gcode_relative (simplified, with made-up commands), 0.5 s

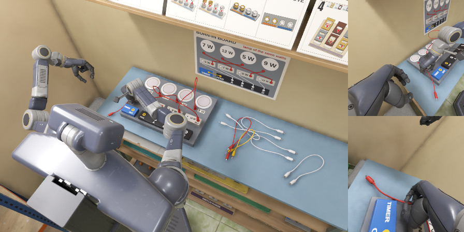R 495 306 40, 0 0 -100, 41 91 0, 0, tips 18 38 107, 19 51 108, 6 43 69, -10 40 61, -20 39 55. L 435 477 210, -13 -35 -93, -94 35 0, 26, tips 15 -26 124, 23 -67 126, 7 -67 125, -10 -40 66, -21 -39 59. Base. Camera -112 -419 1202, 44 33 -83, 47 -88 -9

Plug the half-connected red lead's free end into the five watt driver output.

T1 G91 G1 X0.3 Y0.3 Z10.0
T1 M100 (middle) 0.1 0.1 -4.5
T1 M100 (ring) 0.1 -0.2 -2.6
T1 M100 (little) -1.0 1.1 -2.6
T2 G91 G1 X0.0 Y0.0 Z0.0 A0.0 B0.0 C0.0 S24.3
T2 M100 (thumb) -0.1 -1.1 0.0
T2 M100 (index) 0.0 1.0 0.0
T2 M100 (middle) 0.0 1.0 0.0
